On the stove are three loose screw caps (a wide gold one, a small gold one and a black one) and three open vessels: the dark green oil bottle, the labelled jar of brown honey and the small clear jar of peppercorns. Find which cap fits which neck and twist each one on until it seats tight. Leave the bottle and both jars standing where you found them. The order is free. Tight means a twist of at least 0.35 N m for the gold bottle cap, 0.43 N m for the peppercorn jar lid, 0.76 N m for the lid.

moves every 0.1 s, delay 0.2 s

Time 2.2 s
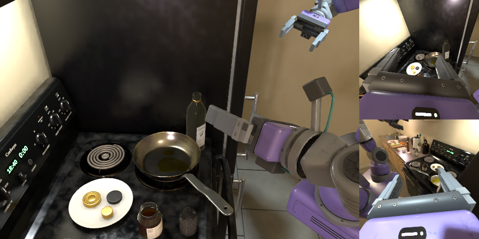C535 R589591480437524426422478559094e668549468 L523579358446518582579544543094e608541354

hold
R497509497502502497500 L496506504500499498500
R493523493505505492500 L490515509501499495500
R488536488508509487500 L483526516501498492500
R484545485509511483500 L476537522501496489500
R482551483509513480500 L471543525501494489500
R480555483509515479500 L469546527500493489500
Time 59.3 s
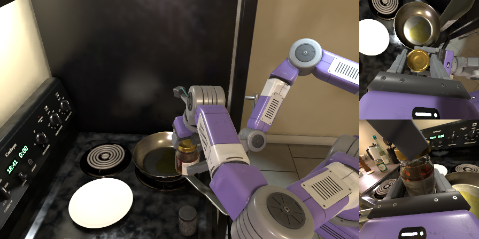C535 R501659413407509463463500593069e595601470 L503642417482587547593500537058e535602319

L500500500
R500499500
L500500500500499499500
L500500500500491495500
L501501499499481489500e497493506
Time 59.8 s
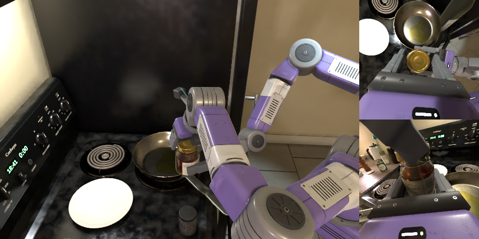C535 R501659413408509463463500593069e595601470 L503643417482587547593499537071e535603319

L501501499499471484500
L501501499499465481500
L500501499499462481500
L501501499498461482500
L501500499497460483500
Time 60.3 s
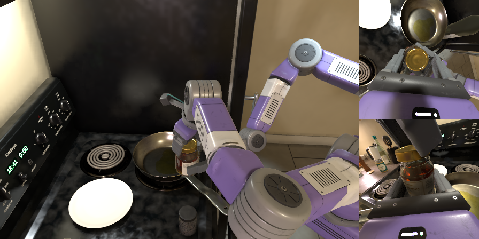C535 R501659413408509463463500593069e595601470 L504643417485591538561479576071e534597322

L501500499497460484500e499482515
L501501499497460486500
L500501499496459487500
L500500499496458488500e500482518
L501500499495458489500
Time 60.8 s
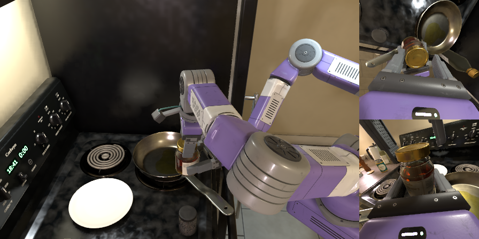C535 R501659413407509463463500593069e595601470 L504644416491597523484475596071e534586331

L501501498495458490500
L501500499494458492500e501485518
L501500499494459494500
L500500499494461495500
L500500499495467496500e499493514
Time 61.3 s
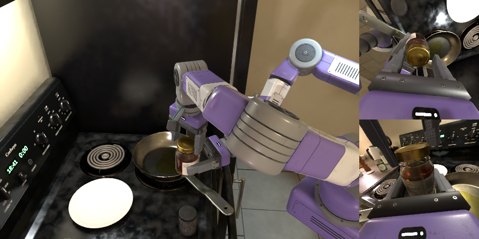C535 R501659413408509463463500593069e595601470 L504644416497600508416493554071e534576341

L501500499496475497460
L501500499497487499460
L500500500499496500460
L500500500500500500460
L500500500500504500490
